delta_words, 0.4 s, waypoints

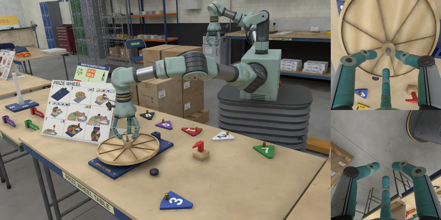R 329 274 2002, 0 100 -1, -53 0 -85, 30, tips 0 -23 147, 20 12 147, -20 12 147. L -187 491 1046, -1 100 -1, 8 1 100, 45, tips 0 31 146, 26 -15 146, -26 -15 146. Base. Camera 1404, -2 35 94, 100 6 0

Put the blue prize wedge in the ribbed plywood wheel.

R up 1 near 1 close 1t500500500i500500500m500500500 L right 76 up 21 near 143 tipaway 1 ccw 17 tipright 1 open 1t500499500i501499500m500499501 B500500500
